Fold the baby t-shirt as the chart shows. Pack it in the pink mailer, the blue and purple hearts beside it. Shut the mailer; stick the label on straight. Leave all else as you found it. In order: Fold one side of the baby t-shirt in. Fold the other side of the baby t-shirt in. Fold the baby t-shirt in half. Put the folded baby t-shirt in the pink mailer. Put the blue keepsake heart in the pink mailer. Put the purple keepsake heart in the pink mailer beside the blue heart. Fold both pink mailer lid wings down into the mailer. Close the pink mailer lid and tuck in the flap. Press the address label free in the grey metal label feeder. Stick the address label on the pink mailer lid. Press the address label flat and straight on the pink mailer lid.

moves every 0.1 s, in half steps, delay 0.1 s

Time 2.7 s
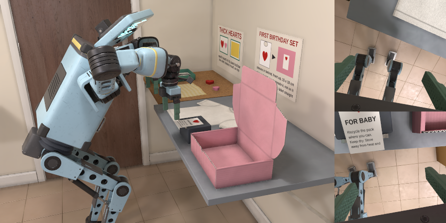C522 R495633569500600501538501407110e441562515 L471635662499600500538500408110e453591735

hold
B502498498
B509491492
B517483484
B524476478
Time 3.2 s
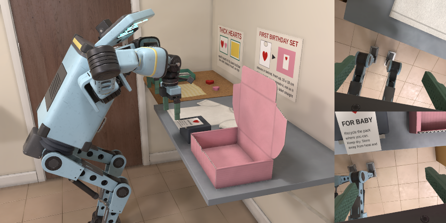C522 R496632566501600501536501407110e442562513 L474635660500600500536500407110e456591734

B529471473
B531469472
B530470472
B527474475
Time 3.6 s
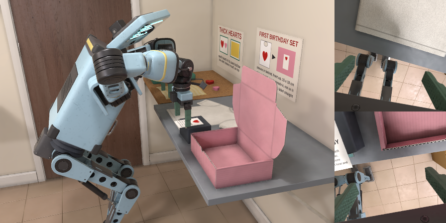C522 R508633549500600501529501404110e448562502 L493635645499600500529500404110e479591721

B521480480
B513487488
B505494495
hold
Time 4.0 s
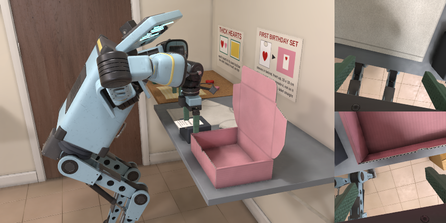C522 R514633538500600501523501403110e452562493 L504635634499600500524501403110e497591710

hold
hold
hold
hold
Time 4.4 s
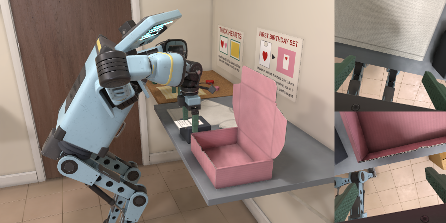C522 R513633539500600501523501403110e452562493 L503635635499600500524500403110e497591710

hold
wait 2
R500500500502502500500
R500502500502504500500e499510494
R500504500504506499500e500520488
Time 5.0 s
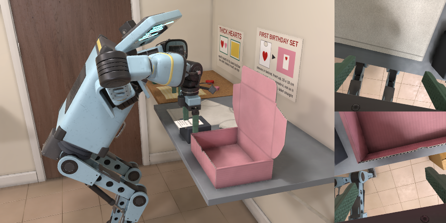C522 R514633539500600501523501403110e452562493 L503635634499600500524500403110e497591709

R502506500506508501500e499528482
R502508500508508501500e499534482
R503510504510510500500e499540480
R503510506512512500500e503546479
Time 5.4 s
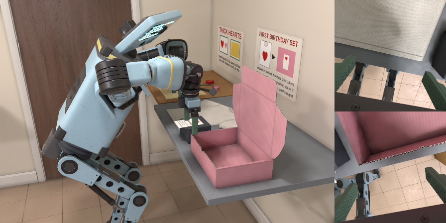C522 R514634539500600506517506402110e452568490 L503635634499600500524500403110e497592709

R506512509512514500500e506554477
R508514513513512502500e514560477
R509514519513512502500e521564480
R510514525513512502500e526562485
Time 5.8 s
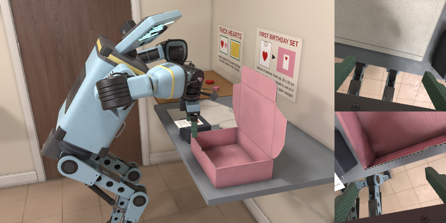C522 R515637541501599516508515402110e453580485 L503635634499600500524500403110e497591709

R511514531513508504500e533564488
R514512534511506504500e541564493
R517510540509506505500e551558499
R520506545507504503500e560552506
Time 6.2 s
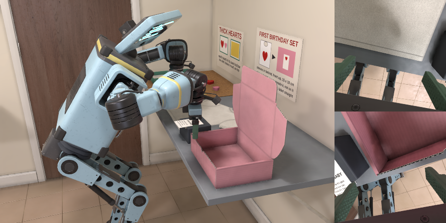C522 R518640547500597525501525403110e461594482 L503635634499600500524500403110e497592710

R518502548505502503500e564546509
R519498550e568538517
R519496552498500500500
R517492552494500501500
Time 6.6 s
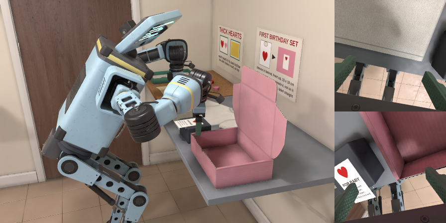C522 R522640558498596528498528404110e474604484 L503635634499600500524500403110e497591709

R517488550492500499500e572508532
R516486548491500495500e560476530
R516482546489498494500e558472533
R513478542486498492500e559474539
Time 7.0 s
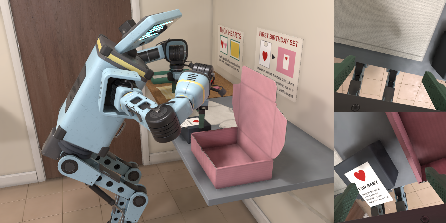C522 R525638569498597523498523403110e490607491 L503635634499600500524500403110e497591709

R512478536486500492500e551476536
R511480531486502490500e545474535
R511480527486502490500
R510480523486502490500e530468531
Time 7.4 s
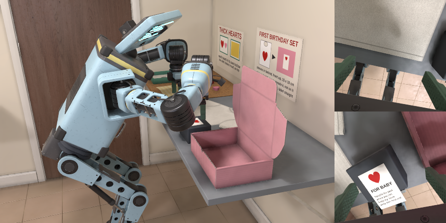C522 R528633577504599513499513401110e502601500 L503635634499600500524500403110e497591709

R507482519488502492500e523464529
R507484515490502491500e518472523
R504488511493502493500e514478520
R503490508493502495500e511484514
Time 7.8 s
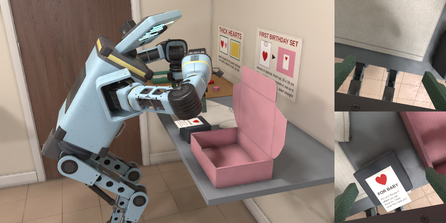C522 R530630581511599503498503400110e508594506 L503635634499600500524500403110e497591709

R503494504495500497500e505490507
R502496502
hold
hold
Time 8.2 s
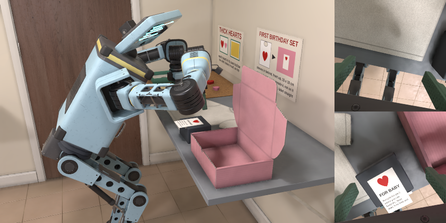C522 R530628582514599500498500400110e509592509 L503635634499600500524500403110e497591709

R521504541500508498485 L500506498500500500485
R542508580499514494470 L499512496500500500470
R551508587499516494500 L499518496
R551506572499516494480 L500518490500500500474
